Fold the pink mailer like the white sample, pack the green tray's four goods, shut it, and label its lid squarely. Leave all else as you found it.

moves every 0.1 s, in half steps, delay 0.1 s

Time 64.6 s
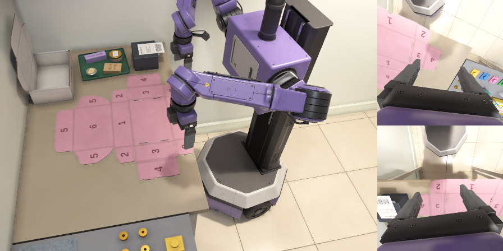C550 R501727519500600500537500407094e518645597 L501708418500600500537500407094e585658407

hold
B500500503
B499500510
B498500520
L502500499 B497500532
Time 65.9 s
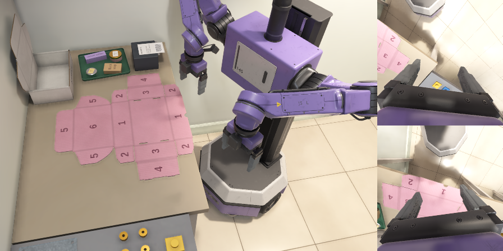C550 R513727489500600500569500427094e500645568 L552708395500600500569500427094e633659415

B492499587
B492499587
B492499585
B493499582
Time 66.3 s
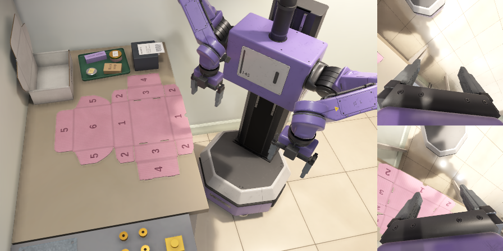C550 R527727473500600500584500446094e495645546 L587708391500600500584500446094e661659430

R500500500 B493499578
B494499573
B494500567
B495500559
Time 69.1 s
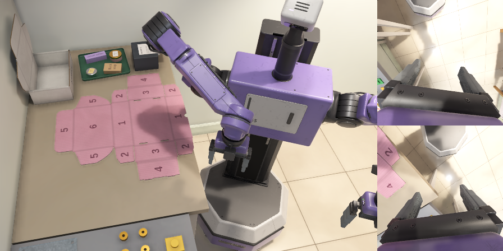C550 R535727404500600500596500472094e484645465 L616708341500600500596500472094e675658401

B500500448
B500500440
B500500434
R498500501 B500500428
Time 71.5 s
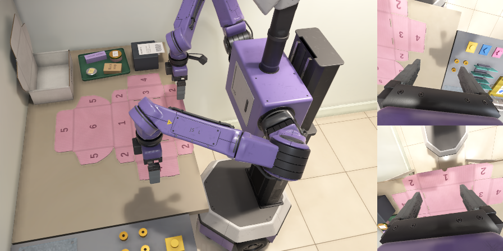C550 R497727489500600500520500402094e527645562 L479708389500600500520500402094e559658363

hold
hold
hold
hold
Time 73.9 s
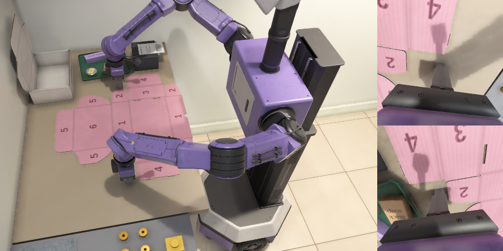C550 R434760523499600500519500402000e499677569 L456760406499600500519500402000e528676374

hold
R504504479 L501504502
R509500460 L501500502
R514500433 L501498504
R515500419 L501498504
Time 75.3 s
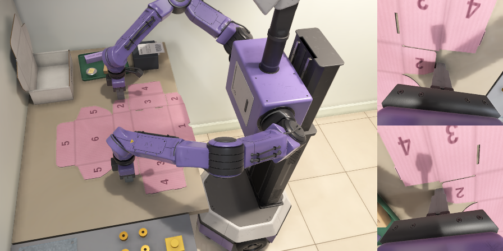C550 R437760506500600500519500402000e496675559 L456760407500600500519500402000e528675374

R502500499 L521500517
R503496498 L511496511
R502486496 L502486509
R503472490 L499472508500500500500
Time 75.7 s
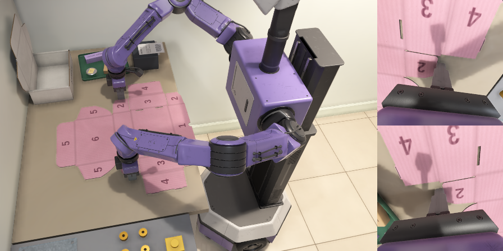C550 R438760507500600500522500402000e496675559 L459759409500600500522500402000e529673375

R504452482 L496452518e505484506
R505442478 L496442521
R502456496 L499456506
R496486518 L504486482
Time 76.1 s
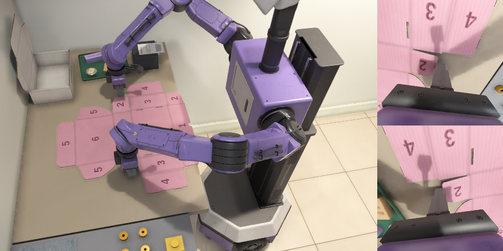C550 R438752505499600501522501402000e497671558 L459752411500600499522499402000e530670376

R494530531e499520521 L505530471
R495558522e490530513 L504558476
R500556500e486528501 L502558499
R502530483 L497530515
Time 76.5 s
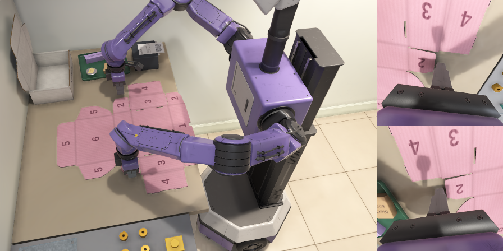C550 R437758508500600500522500402000e497675561 L460758408500600500522500402000e530673373

R505486473 L494486525
R508452471 L494450531
R511432459496500501500 L492432542504500505500e505476516
R514430438491500505500 L488432563506500508500e504476518
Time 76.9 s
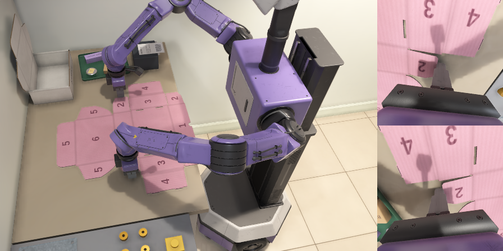C550 R438755505500600500522501402000e497672558 L459754411500600499522499402000e530670376

R518450417485500507500 L483450585510500513500e497484522
R522472399482502509500 L481472602514500514500
R519502398480502510500 L476502603514500514500
R518516407480502510500e491502479 L479516596514500517500
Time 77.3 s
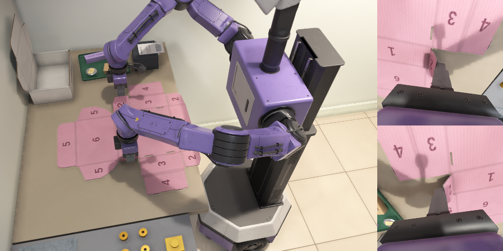C550 R441747489495600491522493403000e498669555 L455746426492600506522507403000e528668381

R518536420482502509500e486512483 L485538581512500516500
R515552435485500507500e482520484 L488552566511500514500
R510554454 L489554544
R506546472494500502500 L493544526
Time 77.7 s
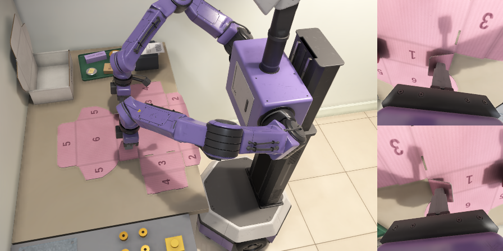C550 R444754477490598483522485403000e495671551 L453754438484598511521515403000e524670385

L497526512
R502512496
hold
hold
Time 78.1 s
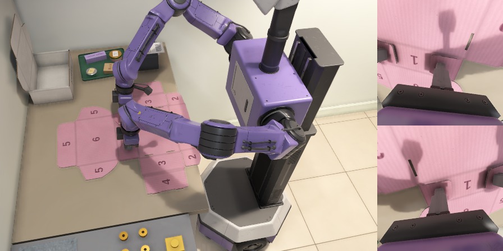C550 R444757476490598482521484404000e494672550 L452757440483598512521515403000e523671386

L500502500
R501494502502500499500 L500494497
R500460510508498497500 L507460489495498494500e510488497
R500418520515496493500 L513420477490498487500e517474499
R503392539520496490500 L523394461486498483500
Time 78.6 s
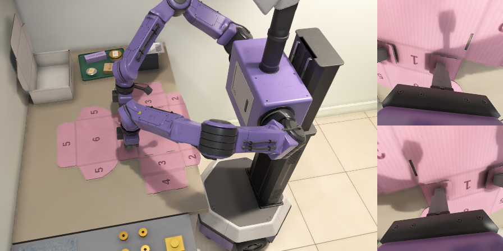C550 R444752477492599485522487403000e495670550 L453752439486599510522513403000e524670386

R507394558521498488500 L535394447485500481500
R520428586520498490500e531470536 L557426430486500483500
R533464606517500492500e535482564 L576464419489500483500
R557498611512500493500 L598498428492500486500
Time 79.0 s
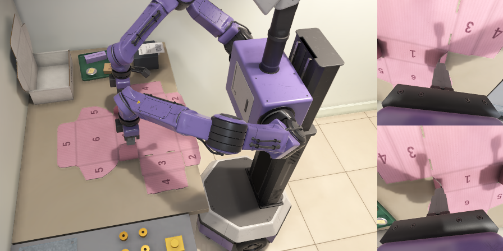C550 R446739487497600495523496403000e501664555 L460738430495600503523504403000e532663382

R578516602509500495500 L613516444e569484433
R597528584 L622526465e572488436
R607534574503500498500 L628534478e570492440
R610538566 L628538488e569494448
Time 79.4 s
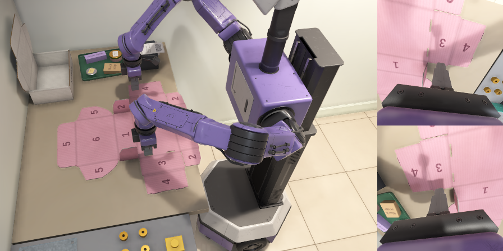C550 R461742505499600499523500403000e509664570 L481741421499600500523501403000e544660371

R610538566 L628540491e567498452
R610540566 L628538491e568504454
R608542563 L625540491e565508456
R594560548 L607558494e541514468
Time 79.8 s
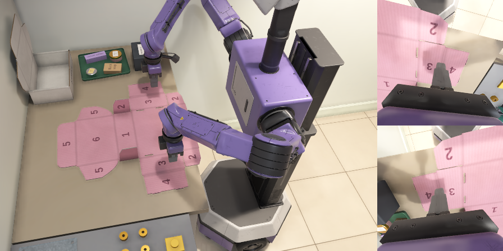C550 R477747515499600500523500403000e520669586 L499747419499600500523500403000e555660363

R573574534 L583576498e512518480
R543570519 L548570500e489516493
R520550510 L521550501e483512498
R507524502 L506524501e488506501
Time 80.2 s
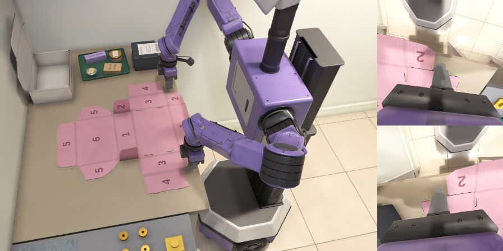C550 R489759521500600500523500403000e523676592 L512759419500600500523500403000e556663360

R503510500
L502504499
hold
hold
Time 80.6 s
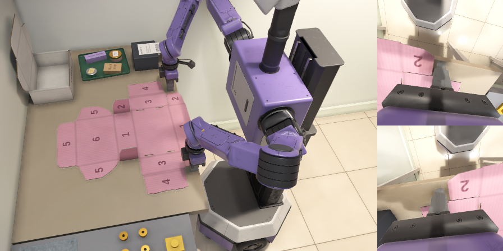C550 R489760521500600500523500403000e523676592 L513760419499600500523500403000e556663360

R503502490 L499502508
R505500481 L497500515
R505500478 L495498519
R503496485 L496496514
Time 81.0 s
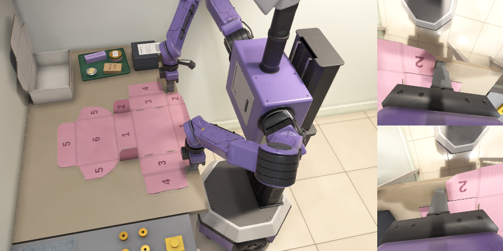C550 R489760519500600500523500403000e521674590 L512760421500600500523500403000e554662362

R503486490 L497486510
R503470490 L499470508
R505452483e509484495 L497452515
R505442481e509482493 L496442521
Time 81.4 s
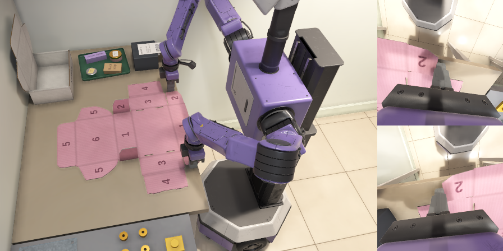C550 R490756518500600501523501403000e522672589 L512756422500600499523499403000e555660363

R500458497e514510514 L498458504
R495486519e516542533 L502486480
R492530529e507560538 L505530471e511528471
R495558522 L505556478e486530483
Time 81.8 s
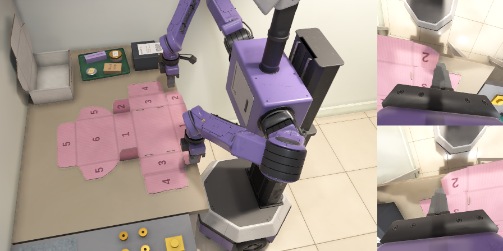C550 R489754520500600500523500403000e524676592 L512753420500600500523500403000e559661361

R500556500 L502556499
R503530485 L497530515
R506486475 L494486525
R508452471 L494452531500500500500
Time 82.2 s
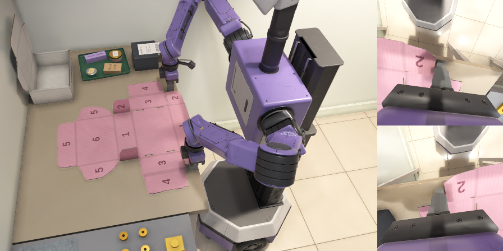C550 R489758518500600501523501403000e521677591 L512757422500600500523500403000e554662362

R511432459498500497500 L492434542503500498500e502478519
R516432439493500491500 L487432561509500495500
R518450417489500486500 L482450583517502492500
R522474401485500484500e457464439 L476474598521502491500
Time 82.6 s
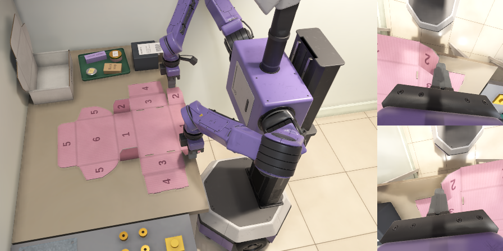C550 R492747508505600498523497403000e520668585 L510747432503600504523503403000e554658366

R519502398486500483500e446476435 L472502601520502490500
R521516404486500483500e446484435 L476516595520502490500
R520536418488498484500e448494437 L483536582518502491500
R518550432487498487500 L486550567518500494500
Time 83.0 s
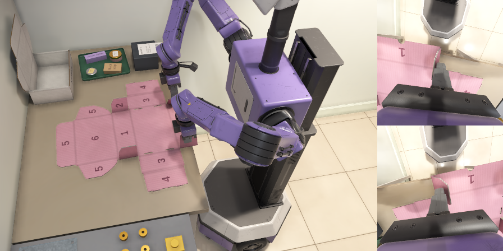C550 R495749494513599492523489403000e511665573 L506749446508599513522511403000e542659374

R511552453 L490554546512500496500
R505544471 L494546528
R502526486 L497528512
L501512504
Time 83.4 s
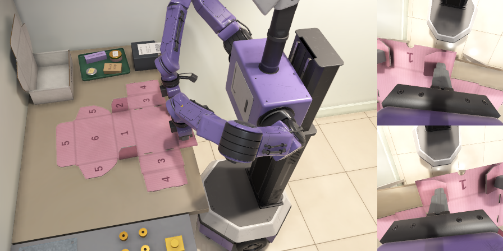C550 R496757488517598489523485404000e505666567 L505757452510598518522515404000e535662378

R502504499
R502504499499500498500
hold
hold
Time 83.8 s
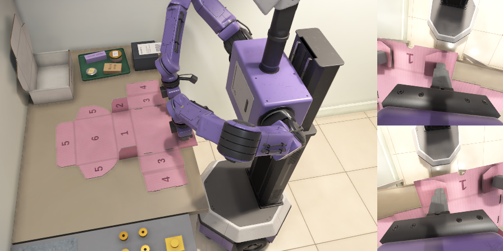C550 R496757488517598488523484404000e505666567 L505757452510598518522515404000e535662378

R492462519505498506500 L497456500492498503500e517478505
R481422538510498513500 L495414494486494508500e540454512
R469392558513498520500 L492388471479494512500e561440506
R462394568516500520500 L493398442477496513500e569450491
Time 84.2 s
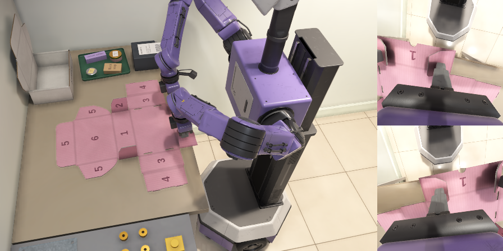C550 R494747492511599492524490404000e512662572 L504746450506599512524510404000e540657379

R441428580515500519500 L482432410477498510500e564476468
R420464589512500516500 L470470381483500508500e554502449
R406502597 L463506369488500504500e543526435
R405524603505500506500 L463526366e537538430
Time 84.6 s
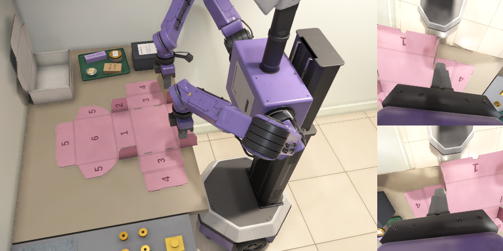C550 R480739508501600498525498403000e519664580 L500739430501600502525501403000e550655371

R409538605 L468540370496500501500e532548431
R411544603 L471546370e532552434
R412548602 L471550370e530556438
R414552598 L471554373e528558445
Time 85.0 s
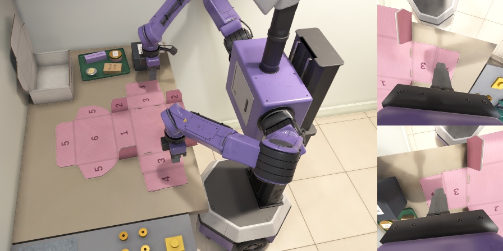C550 R467745523500600499525499403000e519673587 L495745412500600501525501403000e556664360

R427568585 L474570393e514556456
R442582566 L481584418e501550469
R465574540 L488576453e491538482
R483554521 L494554477
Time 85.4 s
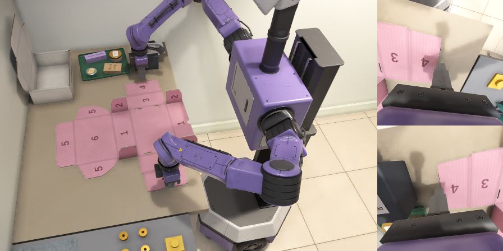C550 R456758536501600499525499403000e517680589 L491758396501600501525500403000e557672353

R495526507 L499526493
L502510499
hold
hold
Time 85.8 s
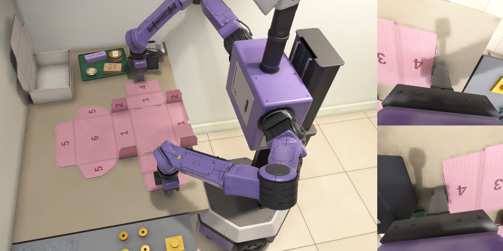C550 R456760536500600500525500403000e516681589 L491760396500600500525500403000e557674353

R504502492 L497502510
R505500483 L496500518
R505500481 L496500521
R502496486 L497496515
R500486490 L497486510
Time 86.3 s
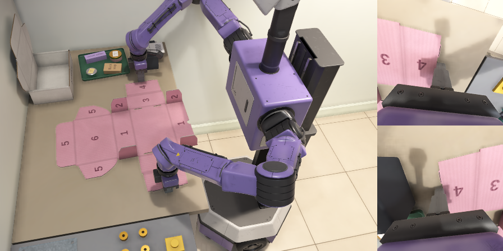C550 R456760534500600500525500403000e515680588 L491760398500600500525500403000e555673355

R503470488 L497470512
R505450481 L495450519
R509436473e505476493 L494436528e506476511
R510432464e504474489 L492430535
